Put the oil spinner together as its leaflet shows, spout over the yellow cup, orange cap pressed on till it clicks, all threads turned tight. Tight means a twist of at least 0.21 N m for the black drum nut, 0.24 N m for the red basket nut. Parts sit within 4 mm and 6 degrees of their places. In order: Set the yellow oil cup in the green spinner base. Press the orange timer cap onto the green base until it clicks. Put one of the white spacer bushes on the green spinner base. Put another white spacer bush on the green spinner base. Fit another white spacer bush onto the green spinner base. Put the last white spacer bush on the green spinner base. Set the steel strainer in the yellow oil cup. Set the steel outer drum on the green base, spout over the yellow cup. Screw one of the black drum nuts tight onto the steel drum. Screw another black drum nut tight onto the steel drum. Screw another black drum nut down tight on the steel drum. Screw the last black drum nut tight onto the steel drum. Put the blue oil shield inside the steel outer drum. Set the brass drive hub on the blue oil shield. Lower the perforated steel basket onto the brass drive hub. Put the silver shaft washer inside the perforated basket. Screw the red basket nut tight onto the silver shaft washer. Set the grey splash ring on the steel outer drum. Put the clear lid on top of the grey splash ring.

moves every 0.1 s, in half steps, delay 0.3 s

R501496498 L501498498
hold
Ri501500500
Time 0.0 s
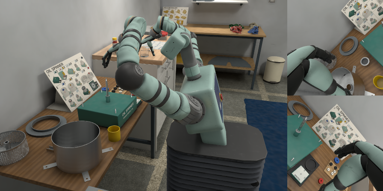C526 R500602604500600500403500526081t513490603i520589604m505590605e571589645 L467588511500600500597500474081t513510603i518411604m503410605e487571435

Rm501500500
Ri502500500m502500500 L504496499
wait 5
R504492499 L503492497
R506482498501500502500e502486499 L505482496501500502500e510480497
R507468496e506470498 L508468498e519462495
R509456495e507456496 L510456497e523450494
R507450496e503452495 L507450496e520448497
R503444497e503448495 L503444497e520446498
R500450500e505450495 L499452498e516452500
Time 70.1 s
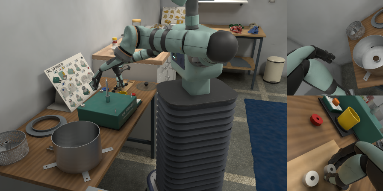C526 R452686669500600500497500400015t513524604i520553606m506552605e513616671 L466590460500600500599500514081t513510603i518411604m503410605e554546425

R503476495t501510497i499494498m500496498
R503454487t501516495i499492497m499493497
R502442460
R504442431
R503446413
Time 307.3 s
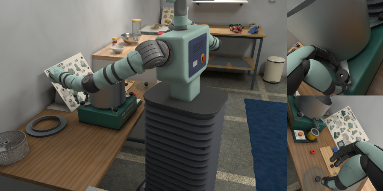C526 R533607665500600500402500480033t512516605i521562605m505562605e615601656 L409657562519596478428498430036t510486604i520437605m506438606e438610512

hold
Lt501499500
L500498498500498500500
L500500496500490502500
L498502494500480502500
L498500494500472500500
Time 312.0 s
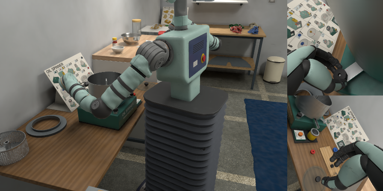C526 R533607665500600501402500480033t512516605i521562605m505562605e615601656 L409658561528596508537497407021t512479604i521447605m505446605e452626482

L500496500500532500500t500482495m500509497
L500496500500534500500t499481495i498509498
L500496500500534500500t497485496i499507498m500506498
L502496500500534500500t496483495i499508497m500507497
L502496500500536500500t494481494i499509497m500508497
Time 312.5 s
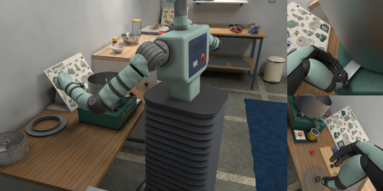C526 R533607665500600501402500480033t512516605i521562605m505562605e615601656 L409658561529596502516498401020t515479604i520447605m505447605e449623485

L500496498498536500500t494479493i499509497
L500496498498534500500t492480493
L502496498500534500500
L502496498500536500500t489480493
L500496498498536500500t487480493
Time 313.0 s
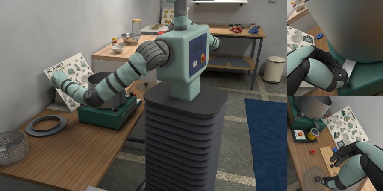C526 R533607665500600501402500480033t512516605i521562605m505562605e615601656 L409658561528596492480498402019t520478605i520447605m504447605e444619493

L498496498498536500500
L498496500500536502500
L496494502500534502500t486483493m500510496
L494494502498534500500
L494496502498530500500
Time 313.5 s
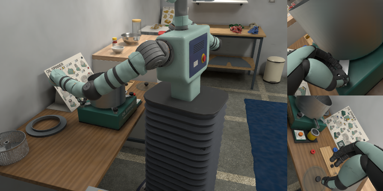C526 R534607665500600501402500480033t512516605i521562605m505562605e615601656 L410658561524596483449498414016t521476604i520449605m505446605e440614502

L496498502500522500500
L498498500500512500500
hold
hold
L500498498500500500500
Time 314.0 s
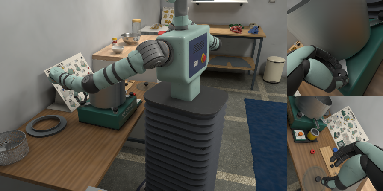C526 R533607665500600501402500480033t512516605i521562605m505562605e615601656 L409658561519596478430498429018t517477604i520447605m505446605e438610510

hold
hold
hold
L498498500500492500500t495488497i499507498m501508497
L498498500500482500500t497496499i500502499m500503499
L498498500500474500500t500501500i500499500m500499500
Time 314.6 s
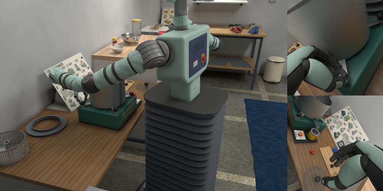C526 R533607665500600500402500480033t512516605i521562605m505562605e615601656 L409658561519596478429498430018t517477604i520446605m504446605e438610511

L498498500500466500500
L498498498500464500500t499501500i500498500m500498500
L500498496500464500500t499501500i500498500m499497500
L500498496500462500500t498505500i499493500m500494500
L500498496500464500500t497506500i499493500
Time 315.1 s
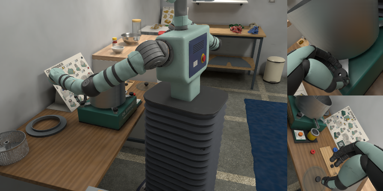C526 R533607665500600500402500480033t512516605i521562605m505562605e615601656 L409658561523596481444497417022t518479604i520445605m505445606e439612505

L500498496502464500500t496505500i500496500
L500498496502464500500t497500500
L500496496500464500500
L502498496500468500500t499496500i500504499m501504499
L502498498502474500500t499495500i500506499m501506499
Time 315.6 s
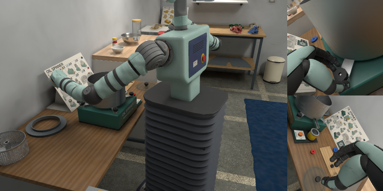C526 R533607665500600500402500480033t512516605i521562605m505562605e615601656 L409658561527596490475497403035t515485604i520437606m505439606e442617495

L500496498502482500500t499495500i500505500
L500498498500490500500t500501500i500504500m500505500
Lt500501500i500504500m500504500
Lt500501500i500504500m500504500
Li500504500m500499500
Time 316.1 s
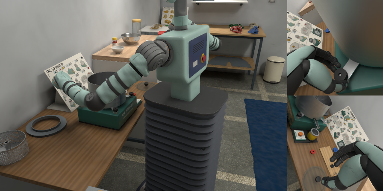C526 R533607665500600501402500480033t512516605i521562605m505562605e615601656 L409658561529596498502497400026t513481604i520443605m506443605e446620487

Lt500496500i499500500m500501500
L502498496500502500500t501488498i499503499m499505498
L502498496500510500500t502481495i499507498m499508497
L502498498500520500500i499508497
L502496500500526500500t501483495i499510497m500510496
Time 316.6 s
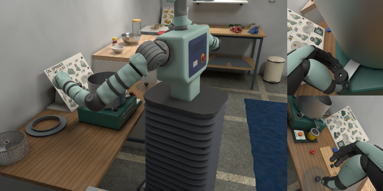C526 R533607665500600500402500480033t512516605i521562605m505562605e615601656 L409658561529596498504497400024t513483605i520446605m506446605e446620487

L502496500500532500500t501487497i499508498m500509497
L504496500500536500500t500485496i499509497
L504496500500536500500t499483495i498510497m500509497
L504496498500536500500t498480494i498511497
L506496496500538500500
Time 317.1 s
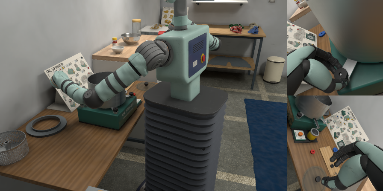C526 R533607665500600501402500480033t512516605i521562605m505562605e615601656 L409658561528596493484497401020t514479604i520446605m505447605e443618492

L506496496500538500500
L506496496498538500500t496481494i499512496
L508496496498536500500
L508496494498536500500t493481494
L508496493500530500500
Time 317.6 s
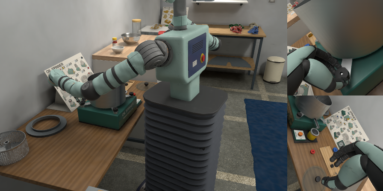C526 R533607665500600500402500480033t512516605i521562605m505562605e615601656 L408658561524596485452498412019t517479604i519446606m504449605e439613502

L508496493500522500500t490480493
L509496491498512500500t500480494i500511497m501506497
hold
hold
L504494494500500500500
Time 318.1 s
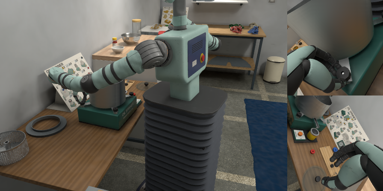C526 R533607665500600500402500480033t512516605i521562605m505562605e615601655 L408658562520596479431498428017t512477604i519446605m504451604e437609510

hold
L506496492
hold
Lt502489497i500507498m500503499
Lt500498500i500501500m500501500
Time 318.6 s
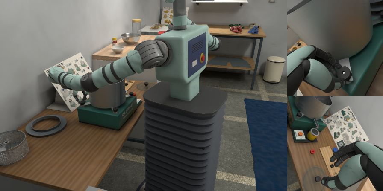C526 R533607665500600500402500480033t512516605i521562605m505562605e615601655 L408658562519596478429498429015t511476604i519446606m505453603e437608512

Lt500501500i500499500m500499500
Lt500501500i500498500m500498500
L506496492500500500500t500501500i500498500m500497500
Lt500502500i500498500m501496501
Lt501507500i500494500m501487502
Lt502507500i500495500m501484502
Lt501503500m501486502
Lt501500500m500496501
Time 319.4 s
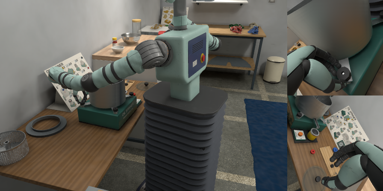C526 R533607665500600500402500480033t512516605i521562605m505562605e615601655 L408658562519596478429498430020t511479604i519442606m504451603e437608511

hold
Li501500500m500502500
hold
hold
hold
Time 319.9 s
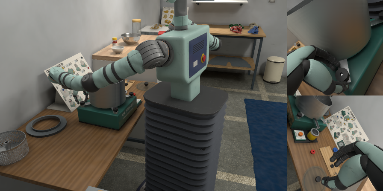C526 R533607665500600501402500480033t512516605i521562605m505562605e615601656 L409658562519596478429498430035t512484604i519438606m505437606e437608512

L502498494500492500500
L502500492498484500500
L502500492500476500500
L500498494502468500500
L500498494500466500500
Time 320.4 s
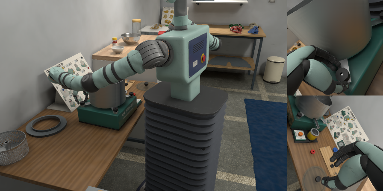C526 R533607665500600500402500480033t512516605i521562605m505562605e615601656 L409658562520596478431498428034t513484604i520438606m506438605e437609511

L500496496500466500500
L500498496500466500500
L500498496500466500500
L500496498502466500500
L500498496502466500500
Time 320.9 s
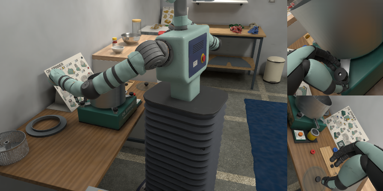C526 R533607665500600500402500480033t512516605i521562605m505562605e615601656 L409658561525596484454497411034t513484604i520438606m506438605e439613501

L500498494500466500500
L502498496500466500500
L502498498502466500500
L500498496502466500500
L500498496500466500500
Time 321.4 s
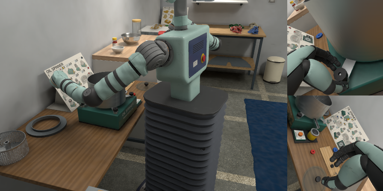C526 R533607665500600500402500480033t512516605i521562605m505562605e615601656 L409658561528596493486497401034t513484604i520438606m506438605e443617491

L502498496500468500500
L502498496502468500500
L502498498502468500500
L502496498500476500500
L500496498500484500500
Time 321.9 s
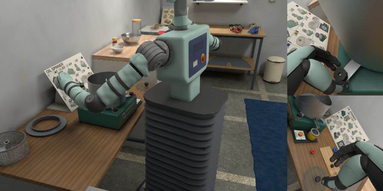C526 R533607665500600500402500480033t512516605i521562605m505562605e615601656 L409658561529596502518497402034t513484604i520438606m506438605e447620483

L500498498500490500500
hold
hold
Lt500497500i500505500m500503500
Lt500495500i500507500m500505500
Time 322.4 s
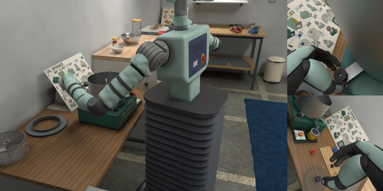C526 R533607665500600501402500480033t512516605i521562605m505562605e615601656 L409658561528596509538497408034t513484604i520438606m506438605e450622479

Li500507500m500505500
Lt500496500i500507499m500505500
Lt500501500i500507499m500505500
Li499502500m500505500
Lt500495499i499503499m500502499
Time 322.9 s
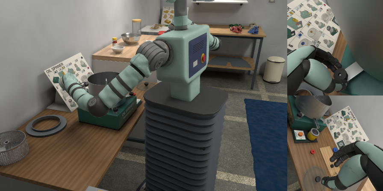C526 R533607665500600501402500480033t512516605i521562605m505562605e615601656 L409658560528596509538497408024t513480605i521445606m505443605e450622479

Lt501486497i498506498m500504498
Lt502480495i498510497m499507497
Lt502485496i499508497m499506497
hold
hold
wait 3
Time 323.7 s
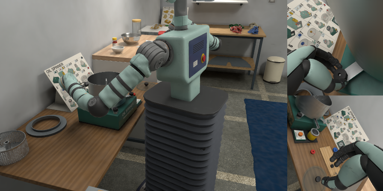C526 R533607665500600501402500480033t512516605i521562605m505562605e615601656 L409658561528596509538497408021t513479604i521446605m505445605e450622479

hold
L500496498500502500500
L500496498500510500500
L500496500500518500500
L500496500500524500500t500484496i498509498m500507498
L500496500502530500500t500485496m500506498
L500496500502534500500t499484496
L500496500500534500500t498482495i498510497m500507498
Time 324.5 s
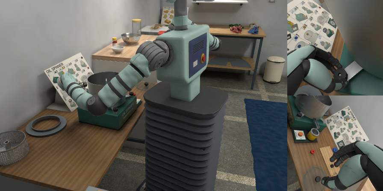C526 R533607665500600501402500480033t512516605i521562605m505562605e615601656 L409658561528596506531497405020t514479604i521446605m505445605e449621480

L502496500498534500500t497480493i498511496m500507497
L502496500500536500500
L500496500500536500500t495481493
L500496500500534500500
L502494500500536500500t491481494m501506498
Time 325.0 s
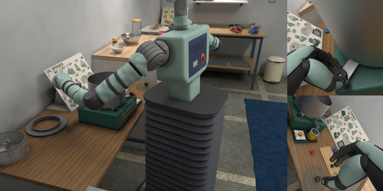C526 R533607665500600501402500480033t512516605i521562605m505562605e615601656 L409658561529596497497497400019t517478604i519447605m504447604e444618487

L502494498498536500500
L500496498498536500500t489480493
L498496500500536500500
L498496500500536500500t486481493i499511497
L498496500500536502500
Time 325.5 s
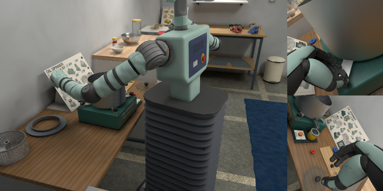C526 R533607665500600501402500480033t512516605i521562605m505562605e615601656 L409658561527596488465498406019t520477604i519446605m505447604e440615495

L496498502498534502500
L494500502498532500500t495483494i499510496m500510496
L496502502500528500500
L496502500500520500500
L498502498500510500500
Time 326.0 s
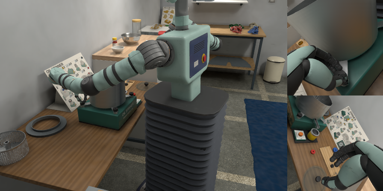C526 R534607664500600501402500480033t512516605i521562605m505562605e615601656 L410657561521596480437497422013t519472603i520449605m505446605e438610505

hold
hold
L498498498500500500500
hold
hold
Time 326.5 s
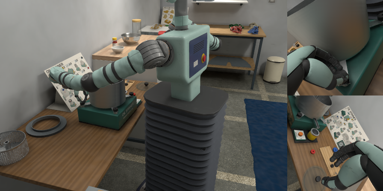C526 R533607665500600500402500480033t512516605i521562605m505562605e615601656 L410657561519596477429498430012t522472603i520450604m505447605e437608510

hold
Lt496487495i498507498m500508497
Lt495494498i499500500m500502498
Lt493505500i501491501m500494500
Lt492511501i501487501m500491500
L500500498t491512502i501486502m500491501
Lt491513502i499492501m500495501
Lt492510500i499497500
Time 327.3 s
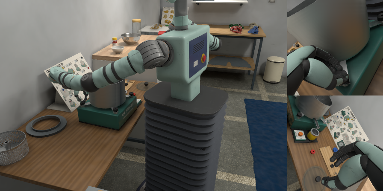C526 R533607665500600501402500480033t512516605i521562605m505562605e615601656 L410657561519596477429498430012t520473603i520450604m505445604e437608510

Lt498503500i499500500
Lt501498500
Lt503497500m500501500
Lt502497500
hold
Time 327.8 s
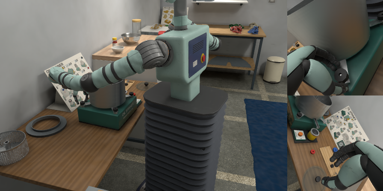C526 R533607665500600500402500480033t512516605i521562605m505562605e615601656 L409658561519596477429498430038t510487604i520437605m505437605e437608510

hold
Rt500499500i499501500m501502500 L500484498502496502500
L500470496502492502500
Ri500501500 L499462486504484502500
L500458474506474504500
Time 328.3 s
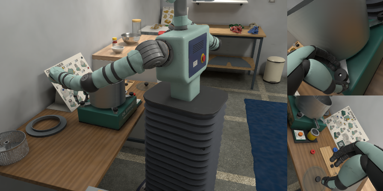C526 R533607665500600500402500480033t512516605i521562605m505562605e615601656 L409658561519596477429498430033t512484605i520438605m505438605e437608510

L501462456508468506500
L500474442508466506500
L498488436506466506500
L498496436506466508500
L500500436506464508500
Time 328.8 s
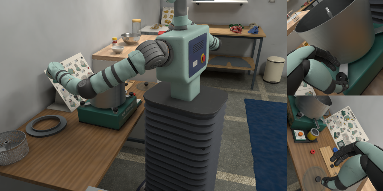C526 R533607665500600500402500480035t512515605i520563605m506564605e615601656 L409648556518597485443497418033t512483605i520438605m505438605e437609494

L504502436506464508500
L510500438504466508500
L516498439504466508500e552512429
L520496439501466510500
L522496441501466510500
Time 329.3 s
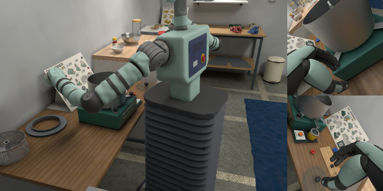C526 R533607665500600500402500480035t512515605i520563605m506564605e615601656 L409647537512599496478499403033t512483605i520438605m505438605e446612470

L523498443502466508500
L523500445500468508500
L517504457500476508500
L512506471500482504500
L507504484500490502500
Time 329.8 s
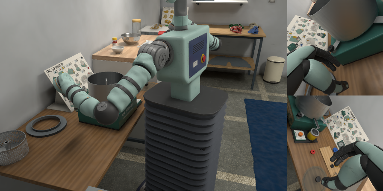C526 R533607665500600501402500480035t512515605i520563605m506564605e615601656 L413647523504600500508500400033t512483605i520438605m505438605e463613450

L502500496
hold
hold
B500500501
B500497507
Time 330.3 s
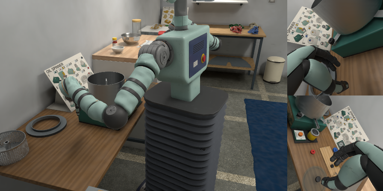C526 R533607665500600501402500480035t512515605i520563605m506564605e615601656 L416648516499600500522501402033t512483605i520438605m505438605e472614444

B500492520
B500487534
B501482547
B501477557
B501474564
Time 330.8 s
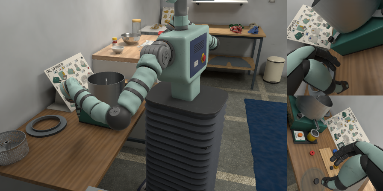C526 R530607665500600501403500477035t512515605i520563605m506564605e612601659 L417649513500600500525501403033t512483605i520438605m505438605e475614443

B501473569
B501472572
B502473570
B502475565
B501477558
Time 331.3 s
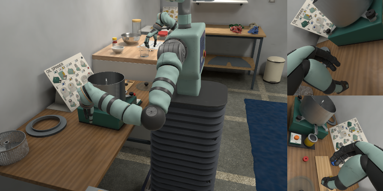C526 R510607670500600501410500456035t512515605i520563605m506564605e591601682 L433648497499600500546500411033t512483605i520438605m505438605e505614441

B500481548
B500486536
B500492522
hold
hold
